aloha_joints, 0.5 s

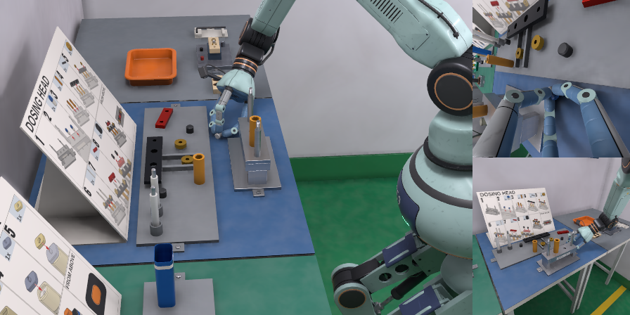R joints 41 42 99 63 66 32, 444 -182 10, 37 66 -66, -32 -57 -76, 6, tips 0 -8 143, 12 3 145, -12 4 145. Torso joints 202. Camera 457 1102 811, -3 -82 -56, -100 3 1
[0.723, 0.731, 1.732, 1.093, 1.156, 0.556, 0.04, 0.000, -0.008, 0.143, 0.012, 0.003, 0.145, -0.012, 0.004, 0.145, 0.202]

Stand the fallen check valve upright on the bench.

[0.664, 0.612, 1.769, 0.915, 0.974, 0.746, 0.00, 0.000, -0.006, 0.141, -0.001, 0.001, 0.139, 0.001, 0.000, 0.138, 0.202]
